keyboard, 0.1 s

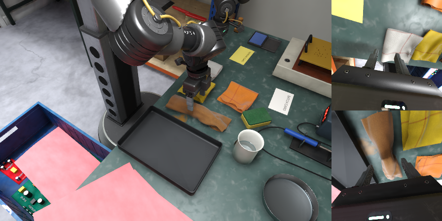R 114 655 557, 8 99 -6, 57 0 82, 78. L 216 665 854, -4 100 -5, -57 -7 -82, 45. Base. Camera 741, 0 79 61, 100 0 0

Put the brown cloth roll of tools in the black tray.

R> f3
